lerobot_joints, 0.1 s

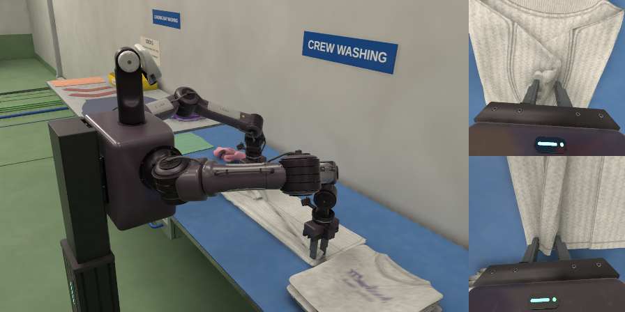R joints 105 46 -125 86 -67 12 40, 527 -310 843, -1 0 -100, 100 -1 -1, 32. L joints 100 15 -127 55 -65 27 43, 629 187 850, 0 0 -100, 100 -1 0, 32. Torso joints 688. Base. Camera -306 -1031 1629, 52 76 -39, 83 -56 2
{"right_j1.pos": 105.1, "right_j2.pos": 46.1, "right_j3.pos": -124.9, "right_j4.pos": 86.3, "right_j5.pos": -67.1, "right_j6.pos": 12.0, "right_j7.pos": 39.9, "right_grip.pos": 29, "left_j1.pos": 99.7, "left_j2.pos": 15.1, "left_j3.pos": -127.4, "left_j4.pos": 55.4, "left_j5.pos": -65.0, "left_j6.pos": 26.7, "left_j7.pos": 43.0, "left_grip.pos": 29, "t1.pos": 687.8, "forward.pos": 0.0, "left.pos": 0.0, "turn_left.pos": 0.0}

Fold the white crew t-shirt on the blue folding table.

{"right_j1.pos": 104.6, "right_j2.pos": 45.0, "right_j3.pos": -124.8, "right_j4.pos": 84.5, "right_j5.pos": -67.0, "right_j6.pos": 12.7, "right_j7.pos": 39.4, "right_grip.pos": 29, "left_j1.pos": 98.9, "left_j2.pos": 13.3, "left_j3.pos": -128.3, "left_j4.pos": 51.7, "left_j5.pos": -65.1, "left_j6.pos": 28.5, "left_j7.pos": 41.6, "left_grip.pos": 29, "t1.pos": 687.8, "forward.pos": -0.2, "left.pos": -0.1, "turn_left.pos": 0.0}
